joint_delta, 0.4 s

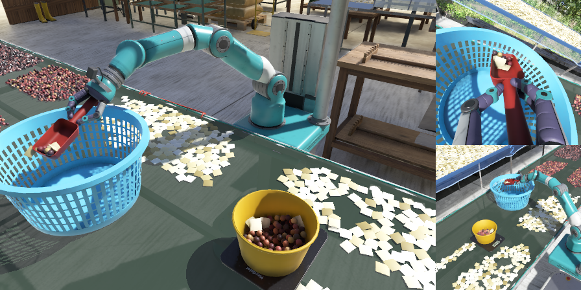R joints 20 44 53 27 34 14, 719 -178 226, 87 -2 -49, 19 -90 38, 11, tips 0 -13 121, 10 10 122, -10 15 122. Torso joints 507. Camera 1053 545 608, -65 -52 -55, -62 79 -2

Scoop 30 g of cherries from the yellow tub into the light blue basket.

R500502493492507061489t500526483i500485493m500472484
